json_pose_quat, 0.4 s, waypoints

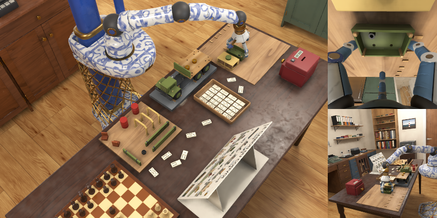R 503 513 45, 1 26 -96, -86 50 13, 115, tips 0 -67 147, 59 35 146, -52 30 147. Base. Camera 1156 -804 1398, -42 42 -80, 76 65 -6
{"arm": {"position": [0.503, 0.513, 0.045], "rotation": [0.069, -0.486, 0.864, 0.113], "gripper": 0.115, "thumb": [0.000, -0.067, 0.147], "index": [0.059, 0.035, 0.146], "middle": [-0.052, 0.030, 0.147]}, "base": [0.000, 0.000, 0.000]}

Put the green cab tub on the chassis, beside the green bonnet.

{"arm": {"position": [0.503, 0.513, 0.046], "gripper": 0.093, "thumb": [0.000, -0.058, 0.148], "index": [0.045, 0.025, 0.147], "middle": [-0.043, 0.025, 0.147]}}
